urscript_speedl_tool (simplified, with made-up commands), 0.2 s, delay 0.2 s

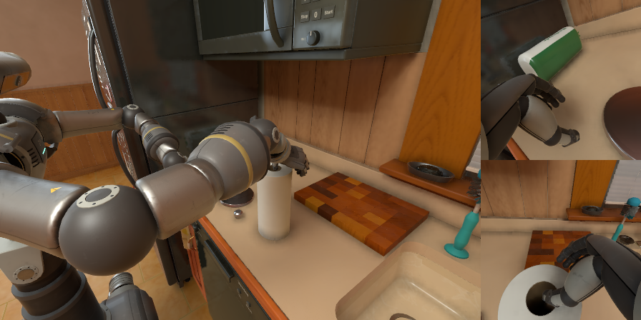R 113 299 567, -9 82 57, 99 0 15, 45, tips 13 10 104, 18 68 105, 3 68 105, -10 69 103, -23 70 91. L -161 462 801, 35 92 17, -3 19 -98, 46, tips 13 -10 105, 18 -68 106, 3 -69 105, -10 -69 102, -23 -71 91. Camera 1440, -2 43 90, 100 6 0

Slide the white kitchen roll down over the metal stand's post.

right: speedl(in_tool([-0.006, 0.001, 0.031, 0.00, 0.00, 0.00]), a=5)
right: rq_move(110)
right: set_thumb([0.000, 0.000, 0.000])
right: set_index([0.000, 0.000, 0.000])
right: set_middle([0.000, 0.000, 0.000])
right: set_ring([0.000, 0.000, 0.000])
right: set_little([0.000, 0.000, 0.000])
left: speedl(in_tool([0.000, 0.000, 0.000, 0.00, 0.00, 0.00]), a=5)
left: rq_move(108)
left: set_thumb([0.000, 0.000, 0.000])
left: set_index([0.000, 0.000, 0.000])
left: set_middle([0.000, 0.000, 0.000])
left: set_ring([0.000, 0.000, 0.000])
left: set_little([0.000, 0.000, 0.000])
